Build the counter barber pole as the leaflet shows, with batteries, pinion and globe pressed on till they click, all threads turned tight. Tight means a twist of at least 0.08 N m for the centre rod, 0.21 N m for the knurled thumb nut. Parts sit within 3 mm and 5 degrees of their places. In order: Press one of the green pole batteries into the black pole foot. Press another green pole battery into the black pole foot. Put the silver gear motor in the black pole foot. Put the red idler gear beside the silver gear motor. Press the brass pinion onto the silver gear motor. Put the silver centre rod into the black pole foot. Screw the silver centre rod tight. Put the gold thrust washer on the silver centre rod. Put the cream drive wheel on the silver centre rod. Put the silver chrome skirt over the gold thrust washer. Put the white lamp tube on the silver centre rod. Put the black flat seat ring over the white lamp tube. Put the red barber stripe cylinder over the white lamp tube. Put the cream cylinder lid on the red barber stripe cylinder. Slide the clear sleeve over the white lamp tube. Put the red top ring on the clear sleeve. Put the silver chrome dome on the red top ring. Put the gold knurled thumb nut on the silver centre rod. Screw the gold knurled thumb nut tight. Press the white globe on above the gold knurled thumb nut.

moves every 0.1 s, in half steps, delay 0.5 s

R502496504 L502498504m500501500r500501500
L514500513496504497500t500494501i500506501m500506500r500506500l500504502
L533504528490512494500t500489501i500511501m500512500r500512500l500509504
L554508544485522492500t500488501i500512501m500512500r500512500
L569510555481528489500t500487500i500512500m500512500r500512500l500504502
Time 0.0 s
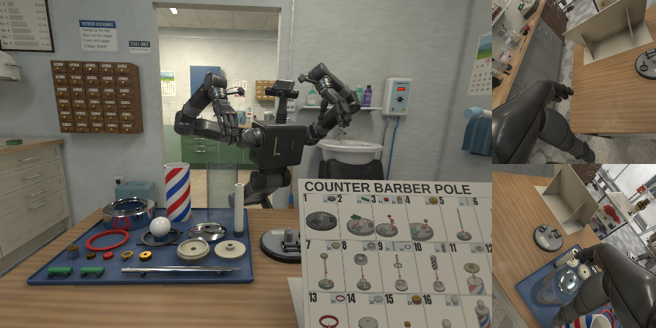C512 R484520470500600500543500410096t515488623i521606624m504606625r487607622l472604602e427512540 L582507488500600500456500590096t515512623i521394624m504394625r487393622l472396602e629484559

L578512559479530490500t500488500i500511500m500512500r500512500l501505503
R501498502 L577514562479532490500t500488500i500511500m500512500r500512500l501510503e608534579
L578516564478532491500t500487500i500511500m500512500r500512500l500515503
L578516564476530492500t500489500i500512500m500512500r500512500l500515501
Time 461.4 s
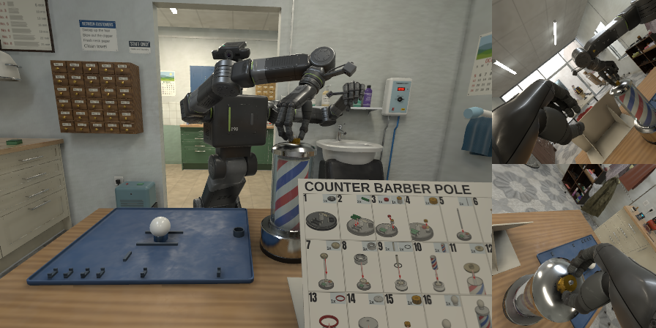C512 R532512412500600500416500446041t515518624i524574625m506575625r490542558l478542553e482471460 L596489483475571435536570562016t515469624i521438625m504438626r488438622l472435609e616502600

R497504504502480499500
R497500504499468498500t500503500i500499500e463480485
R496498502499454498500t501511498i500495499m500495499r500501498l501501498
R496498502500440500500t500501500i500500501m500499500r499500500l501500500e439468482
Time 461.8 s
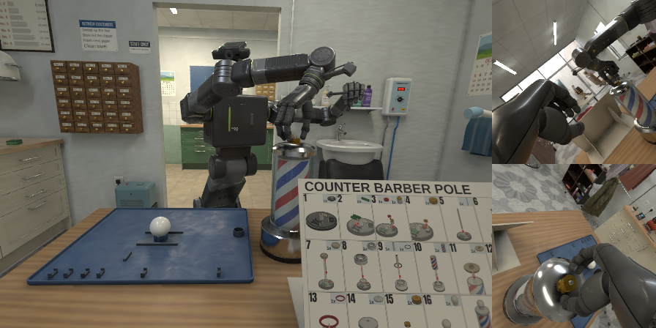C512 R532512412500600500417500445041t515519624i524574625m506575625r490540565l478539558e482471460 L596489483475571435536570562016t515469624i521438625m504438626r488438622l472435609e616502600

R496498500500430500500t501508499i500496500m500495500r500500498l501500499
R496498500500426500500t499494501i500502501m500502501r500500501l500500501
R496498500502424499500t499501501i500496500m500496501l500500501
R496498500502424499500t499496501i500496501m500496501
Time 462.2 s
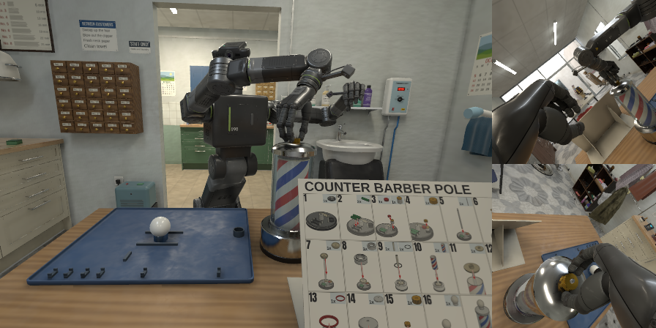C512 R532513413500600500428500431033t515524624i523571625m506572625r490540566l478539559e475468457 L596489483475571435536570562016t515469624i521438625m504438626r488438622l472435609e616502599

R498496501499436498500i500495500
R498496501499456498500i500494500m500494500
R499496503499476498500t501516496i499492497m500494497r500500499l500500499
Rt503532490i498486495m500487494r500500497l500500497
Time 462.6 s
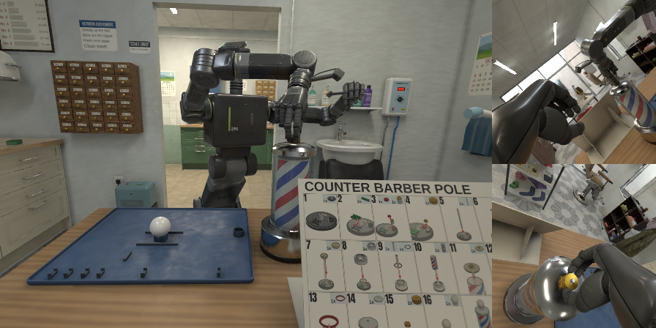C512 R532513413499600501474500403029t515525624i523569625m506569625r490540566l479539559e462464453 L596489484475571435536570562016t515469624i521438625m504438626r488438622l472435609e616502600

Rt505541482i497481492m499483491l501500497
Rt505537483r500500497
Ri497479492m499481491r500500497l501501498
Rt505534485i498480493m500482492l501501498
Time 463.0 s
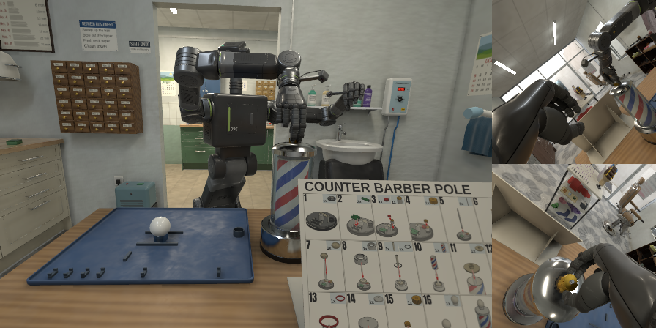C512 R532513412500600500500500400024t515525624i524565626m506564626r490540566l479539559e453465450 L596489483475571435536570562016t515469624i521438625m504438626r488438622l472435609e616502600

Rt505532487i498481493m500483492r500500497l500500498
Rt504529488i498483494m500485493r500500497l500500498
Rt504526490i497485495m500486494l500500498
Rt503523492i497487496m500488495r500501497l500501498
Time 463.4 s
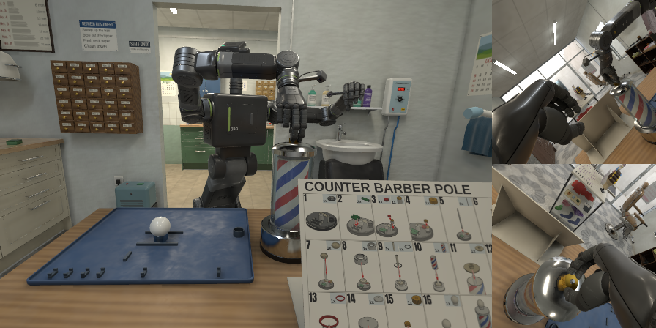C512 R532513413500600500501500400020t514529624i524565625m505564625r490540561l479540555e452465450 L596489483475571435536570562016t515469624i521438625m504438626r488438622l472435609e616502600

Rt503522493
R498498501500508500500t503521494i498488497m500489496l500501499
R496498502500524500500t503520494r499501499l500501499
R496498502500536500500t503521493
R496498502500542500500r499501499l500501499
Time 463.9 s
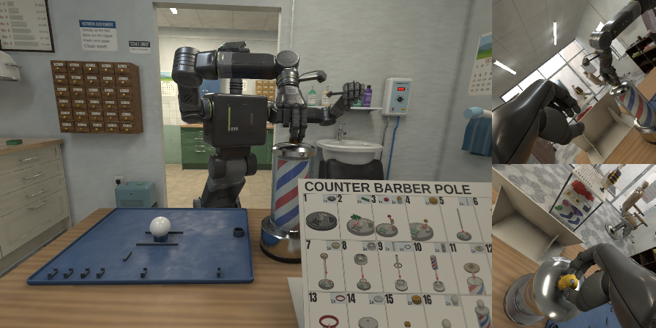C512 R532513413500600500501500400021t514529624i524564625m505564625r490540559l479540553e452465450 L596489483475571435536570562016t515469624i521438625m504438626r488438622l472435609e616502600

R496498502500544500500t506520494i498489496r500501499
R495498503501544502500t508519494
R494498501501546502500t510519495i498490497m500488495
R495498503500546500500i498490497r500501500
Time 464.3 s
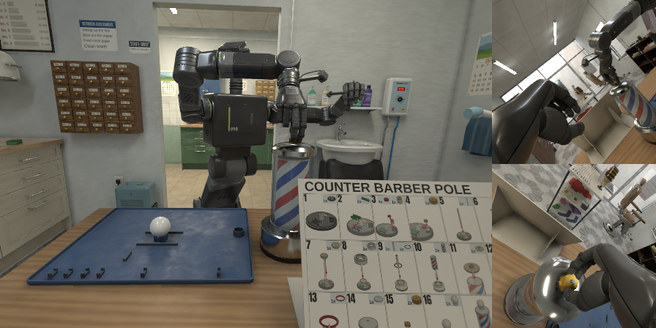C512 R532513413500600500489500401021t512528624i524564626m506565625r490542557l478541551e456464451 L596489483475571435536570562016t515469624i521438625m504438626r488438622l472435609e616502600

R496496502500540500500t511520494
R498498501500528500500
R496498502500520500500t512520494
R496498502500516500500
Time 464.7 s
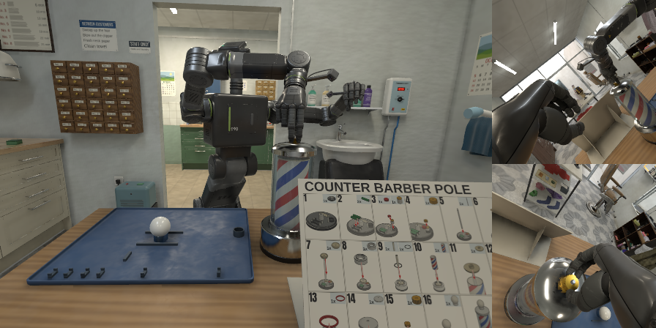C512 R532513412500600500462500408021t509529624i524564625m506565625r490542556l478542551e464465453 L596489483475571435536570562016t515469624i521438625m504438626r488438622l472435609e616502600

R496498502500516500500
R495498503500516500500t511520493
R495498503500516500500
R495498503500516500500
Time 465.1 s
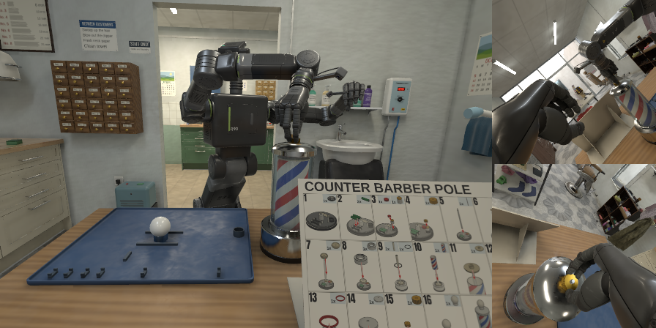C512 R532513412500600500444500417021t511529624i525564625m506565625r490543556l478542551e469466455 L596489483475571435536570562016t515469624i521438625m504438626r488438622l472435609e616502600

R495498503500516500500t512522493i497489496m499487495
R495498503500516500500t512523493i497488496
R495498503500516500500t512523492m499486494
R495498503500516500500
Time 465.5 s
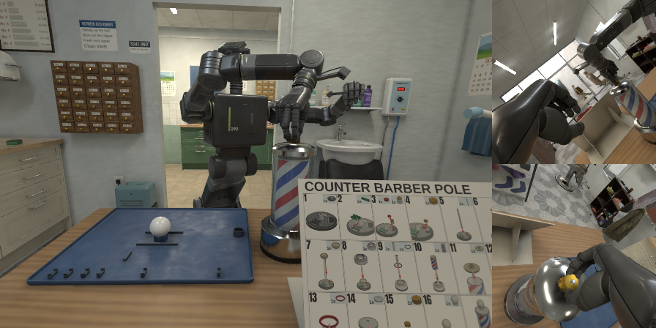C512 R532513412500600500436500423021t512529624i525563625m507566625r490543556l478542551e472466456 L596489483475571435536570562016t515469624i521438625m504438626r488438622l472435609e616502600

R495498503500516500500
R495498503502516499500
R496498502502518499500
R495498503500518500500
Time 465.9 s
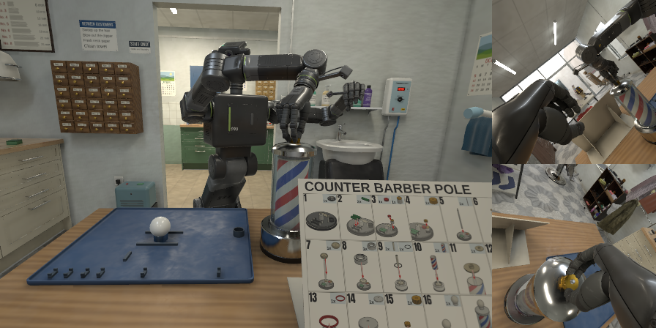C512 R532513412500600500430500428021t513529624i525563625m506566625r490543556l478542551e475467457 L596489483475571435536570562016t515469624i521438625m504438626r488438622l472435609e616502600

R495498503500516500500
R495496503500516500500t511522493m499487495e521518505
R495498503501514502500
R496498502500496500500e501496502
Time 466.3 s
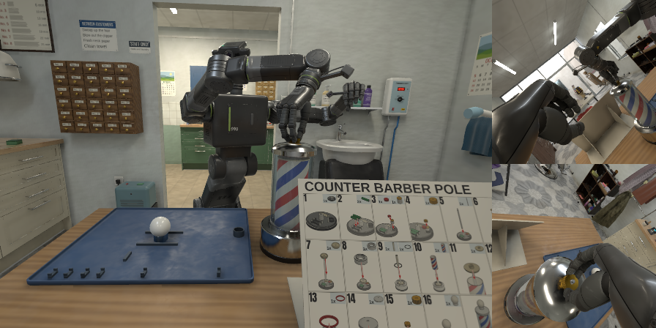C512 R532513412501600500424501435021t514528624i525563625m506566625r490543556l478542551e478468458 L596489483475571435536570562016t515469624i521438625m504438626r488438622l472435609e616502600

hold
hold
hold
R496498502
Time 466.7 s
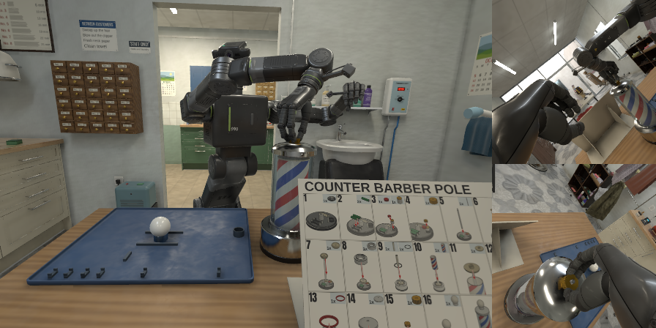C512 R532513412501600500418500443021t514528624i525563625m506566625r490543556l478542551e481471459 L596489483475571435536570562016t515469624i521438625m504438626r488438622l472435609e616502600

Rt507515496i498492498m500492497
R496496502t502504499i499498499m500498499
Rt500499500i500501500m500501500e504508500
R496494502t500499500i500501500m500501500
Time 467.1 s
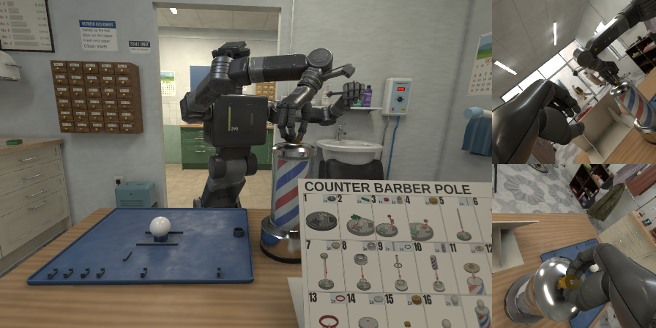C512 R532513412501600500420501440021t515528624i525563625m506565625r490543556l478542551e479469459 L596489484475571435536570562016t515469624i521438625m504438626r488438622l472435609e616502600

Rt501498500i500502500m500501500
R496494502t501498500i500502500m500502500
Rt501494500i499508500m500506500r500499502l500499501
R496496502t500490500i499511500m500510500r500500504l501497503
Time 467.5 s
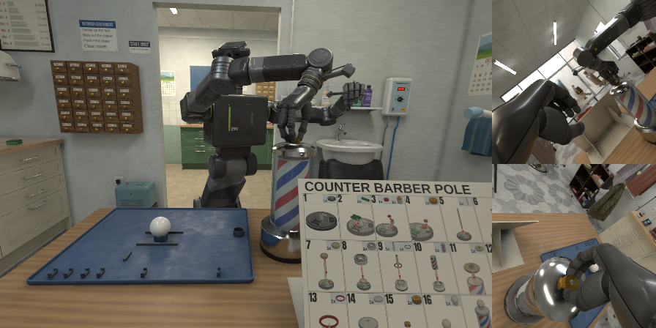C512 R532513412500600500420500440024t514527624i525565625m506567625r490543556l478542551e479469459 L596489483475571435536570562016t515469624i521438625m504438626r488438622l472435609e616502600

Rt500492500m500508500r500499505l500499504
Rr500499503l500499503
Rt500499500r500497504l500499506
Ri499500500r500498504
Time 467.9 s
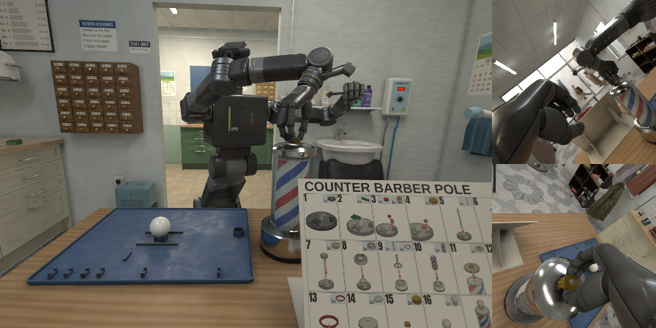C512 R532512412500600500420500440033t515523624i525570626m506571626r490543557l478541551e479470459 L596489484475571435536570562016t515469624i521438625m504438626r488438622l472435609e616502600

R492482502t500495500i500505500m500505500r500499504l501500504
R485460501t500489500i500511500m500511500
R452454502t500486500i500514500m500513500r500500502e453458492
R413470506499496498500r500500501e404436480
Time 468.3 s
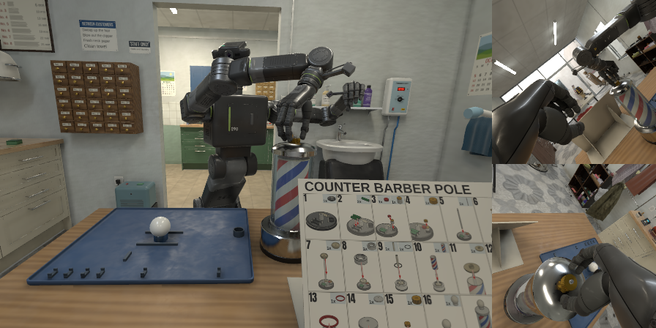C512 R532512412500600500420500440046t515516624i524577626m506577626r490540562l478539557e479470459 L596489483475571435536570562016t515469624i521438625m504438626r488438622l472435609e616502600

R379492506e368432476
R367502508500496500500i500501500e366434488
R370506509503496501500e374452495
R373508511503496501500e375470497
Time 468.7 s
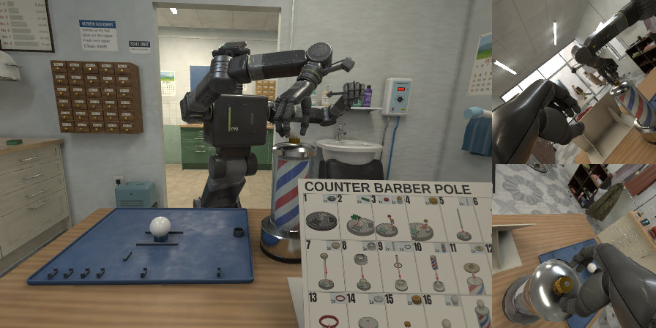C512 R529507413500600500420500440065t515507624i524587626m506587626r490540565l479539560e477466459 L596489483475571435536570562016t515469624i521438625m504438626r488438622l472435609e616502600

R375512510503496501500e373488498
R374514509501496502500
R373516507501494502500
R375522506500494500500
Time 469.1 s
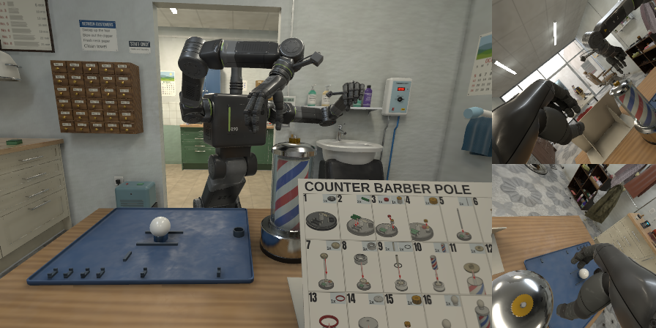C512 R506507414501600499422500438075t515502624i524592626m506591626r490540566l479539560e451454456 L595489483475571435536570562016t515469624i521438625m504438626r488438622l472435609e616502600

R378534507500494500500
R382548507
R394566507501496502500
R404578506501496502500
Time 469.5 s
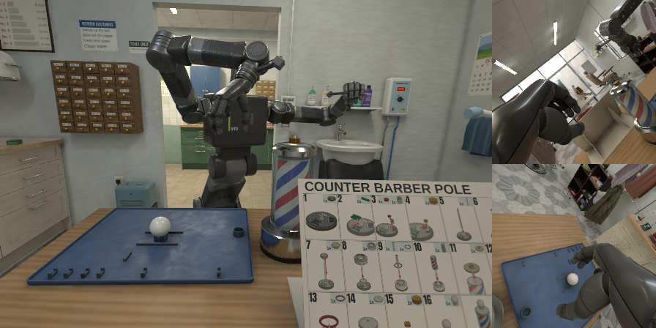C512 R480510416501600500424500435075t515501624i524592626m506591626r490540566l479539560e427453456 L596489483475571434536570562016t515469624i521438625m504438626r488438622l472435609e616502600

R417592505501494502500
R429600503500494500500
R441608503500494500500e446574508
R448612504500496500500e454580506
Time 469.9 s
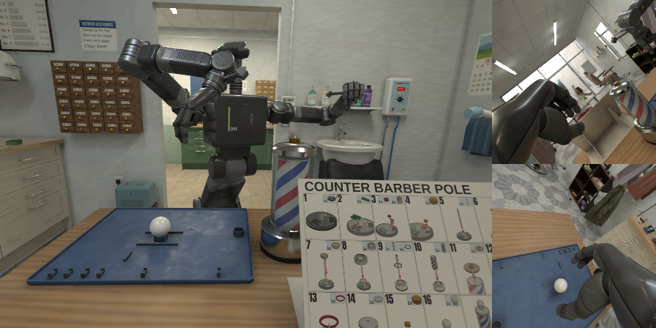C512 R458520418501600500426500433075t515501624i524592626m506591626r490540566l479539560e405460459 L595489484475571434536570562016t515469624i521438625m504438626r488438622l472435609e616502600

R450616503500496500500e459588508
R452614502500496500500e459586512
R458600501500496500500e471568513
R465580502e479542511
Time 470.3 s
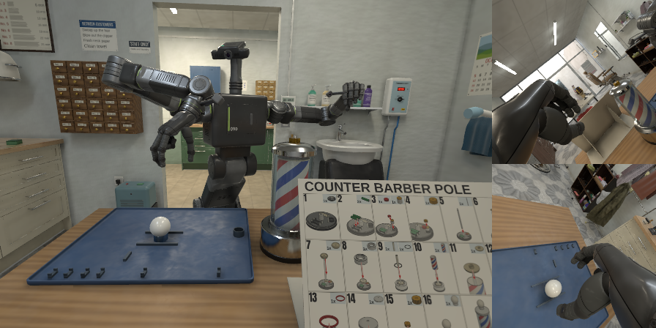C512 R447537418501600500429500430075t515501624i524592626m506591626r490540566l479539560e391473462 L595489484475571434536570562016t515469624i521438625m504438626r488438622l472435609e616502600

R479550502498498501500e488526506
R489520501e494510505
R498504501
hold
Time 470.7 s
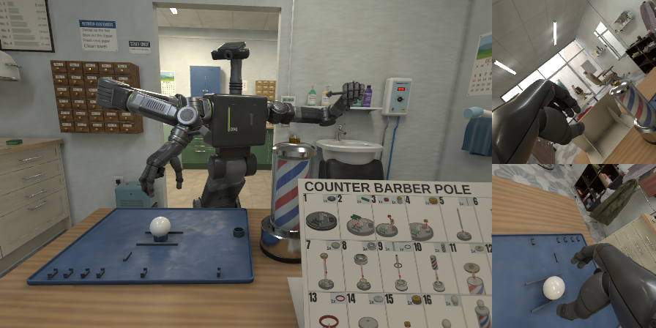C512 R437560419500600501431501428075t515501624i524592626m506591626r490540566l479539560e384488464 L595489484475571434536570562016t515469624i521438625m504438626r488438622l472435609e616502600

hold
hold
hold
R504500498
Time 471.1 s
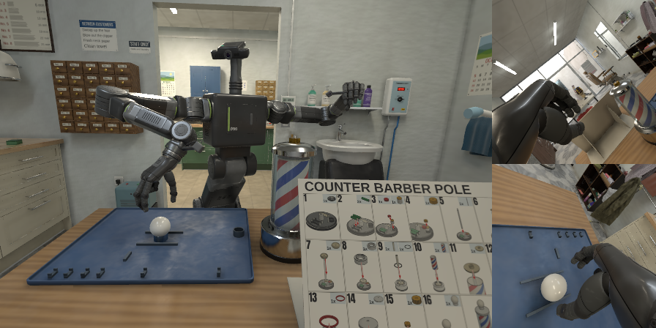C512 R435565419500600500431500428075t515501624i524592626m506591626r490540566l479539560e382491465 L595489484475571435536570562016t515469624i521438625m504438626r488438622l472435609e616502600

R505500497
hold
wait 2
R497518499
R495540498e501522497 Le500498500
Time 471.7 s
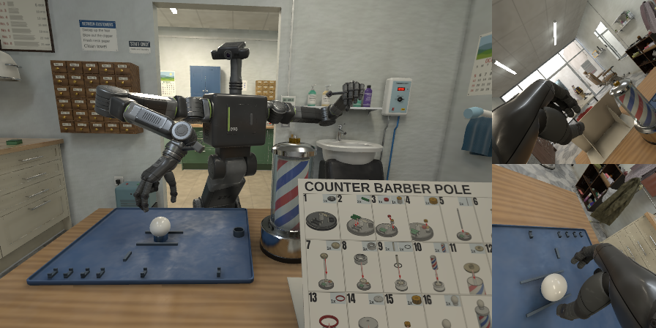C512 R435565419500600500431500428075t515501624i524592626m506591626r490540566l479539560e383491464 L595489484475571435536570562016t515469624i521438625m504438626r488438622l472435609e616502600

R493560499
R493562499
R497552499
R497538499
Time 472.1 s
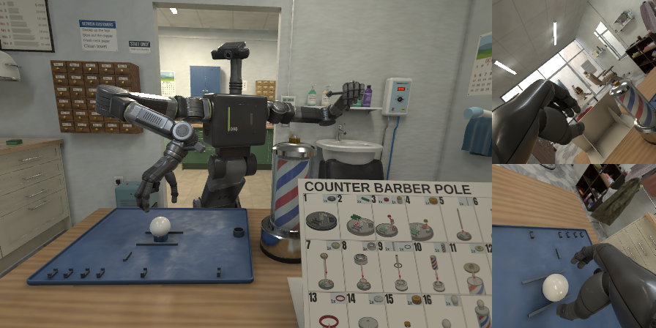C512 R435566419500600500431500428075t515501624i524592626m506591626r490540566l479539560e383491464 L595489484475571434536570562016t515469624i521438625m504438626r488438622l472435609e616502600

R500528500
R498524501
R500516500
hold
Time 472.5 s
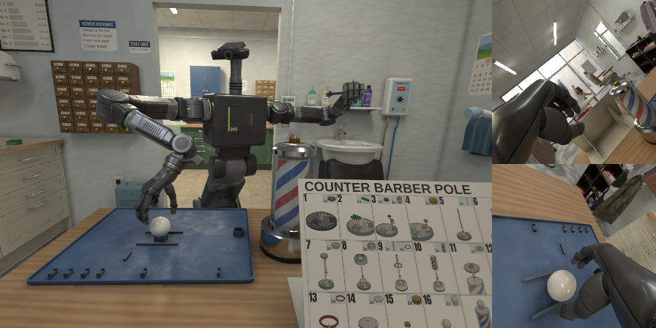C512 R434577419500600500431500428075t515501624i524592626m506591626r490540566l479539560e385496462 L595489484475571434536570562016t515469624i521438625m504438626r488438622l472435609e616502600

hold
Rt500503500i500498500m500497500
Rt500505500i500496500m500495500
Rt500505500
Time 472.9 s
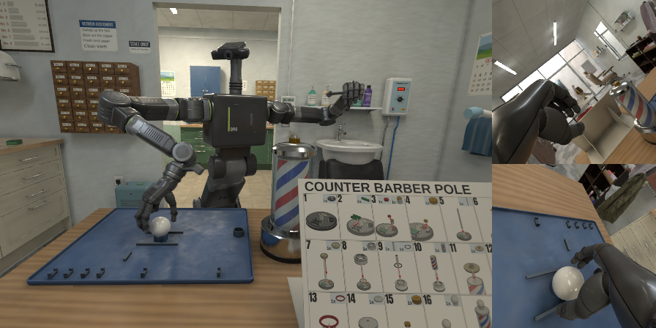C512 R434582419500600500431500428075t515501624i524592626m506591626r490540566l479539560e386497461 L595489484475571434536570562016t515469624i521438625m504438626r488438622l472435609e616502600

Rt500505500i500496500m500495500
Rt500505500i500496500m501495500
Rt500505500i500496500m501495500
Rt500505500i500496500m500495500
Rt500505500i500496500m500494500
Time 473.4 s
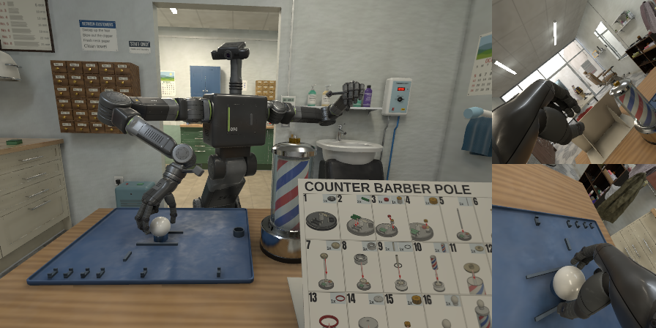C512 R434582419500600500431500428067t515505624i524589626m506587626r490540566l479539560e386497461 L595489484475571435536570562016t515469624i521438625m504438626r488438622l472435609e616502600

Rt500504500i500496500m500494500
Rt500499500i500495500m500499500
Ri500495500
Ri500495500m500500499
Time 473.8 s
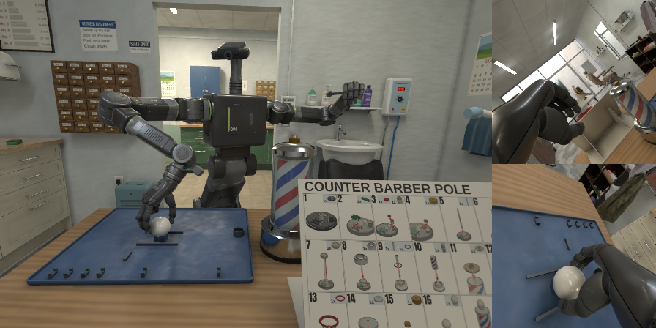C512 R434582419500600500431500428057t515511624i524584626m507581626r490540566l479539560e386497461 L595489484475571435536570562016t515469624i521438625m504438626r488438622l472435609e616502600

Rt501509500i500497500m500495499r500500499l500500499
Rt501519498i499494499m500491498r500500497l500500497
Rt502526496i499491498m500488497
Ri499490498r500500497
Rt501525496i499488498m500487497r500500497l501501498
Rl501501498
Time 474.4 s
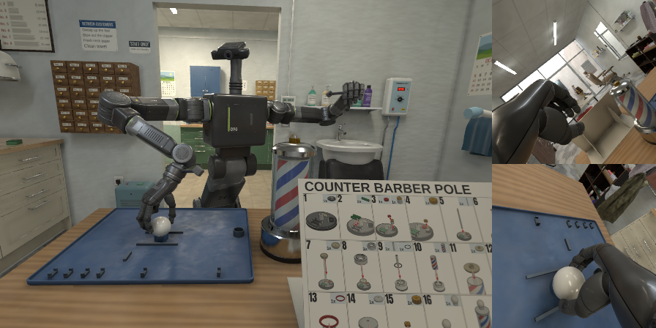C512 R434582419500600500431500428052t515511624i524578626m506578625r490540566l479539559e386497461 L595489484475571435536570562016t515469624i521438625m504438626r488438622l472435609e616502600

Rr500500497l501501498
Rr500500497l500500498
R500488500
R500470500r500501497l500500498
R504448500500498500500
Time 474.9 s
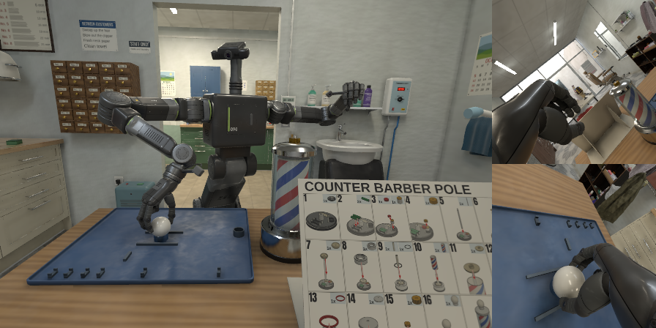C512 R434582419500600500431500428050t515513624i524578625m507578625r490540562l479540556e386497461 L595489484475571435536570562016t515469624i521438625m504438626r488438622l472435609e616502600

R512432501500494500500
R522414500500492500500t502524495r499501499l500501499
R530400498500490500500
R534388496502490499500e497468504
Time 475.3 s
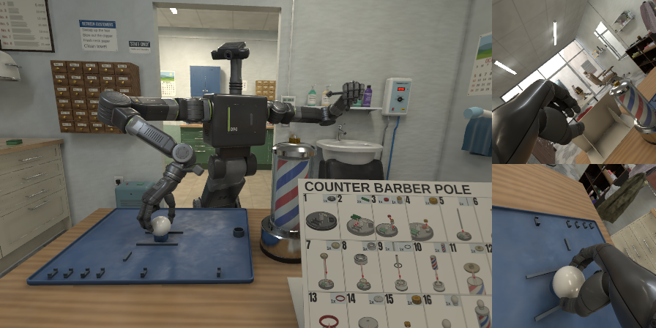C512 R434580419500600500431500428050t515513625i524578625m507578625r490540558l479540553e386497461 L595489483475571435536570562016t515469624i521438625m504438626r488438622l472435609e616502600

R535384498502488499500r500502499l500501499e501464502
R535386498500488500500e508460498 Le500502500
R535386498500488500500
R535386498500488500500
